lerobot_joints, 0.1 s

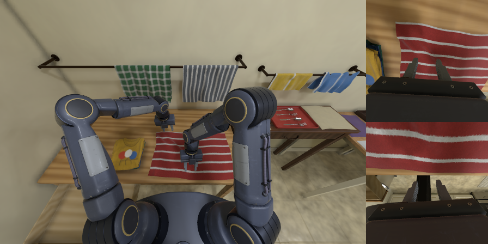R joints -32 47 -9 114 -3 46 26, 304 -41 916, -34 0 -94, 9 -100 -3, 44. L joints 8 47 32 90 -48 57 45, 527 95 983, 8 -9 -99, 1 -100 9, 44. Torso joints 585. Base. Head 0 49. Camera 52 1 1596, 66 0 -75, 0 -100 0
{"right_j1.pos": -31.8, "right_j2.pos": 47.2, "right_j3.pos": -8.5, "right_j4.pos": 114.0, "right_j5.pos": -3.5, "right_j6.pos": 45.5, "right_j7.pos": 25.7, "right_grip.pos": 40, "left_j1.pos": 7.9, "left_j2.pos": 47.1, "left_j3.pos": 32.1, "left_j4.pos": 90.2, "left_j5.pos": -48.0, "left_j6.pos": 57.3, "left_j7.pos": 45.5, "left_grip.pos": 40, "t1.pos": 585.4, "forward.pos": 0.0, "left.pos": 0.0, "turn_left.pos": 0.0, "pan.pos": 0.0, "tilt.pos": 48.8}

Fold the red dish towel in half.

{"right_j1.pos": -31.4, "right_j2.pos": 48.1, "right_j3.pos": -8.9, "right_j4.pos": 114.0, "right_j5.pos": -3.0, "right_j6.pos": 45.1, "right_j7.pos": 26.3, "right_grip.pos": 40, "left_j1.pos": 2.1, "left_j2.pos": 53.8, "left_j3.pos": 30.7, "left_j4.pos": 81.5, "left_j5.pos": -48.2, "left_j6.pos": 61.0, "left_j7.pos": 45.5, "left_grip.pos": 40, "t1.pos": 585.4, "forward.pos": 0.0, "left.pos": 0.0, "turn_left.pos": 0.0, "pan.pos": -0.1, "tilt.pos": 48.7}
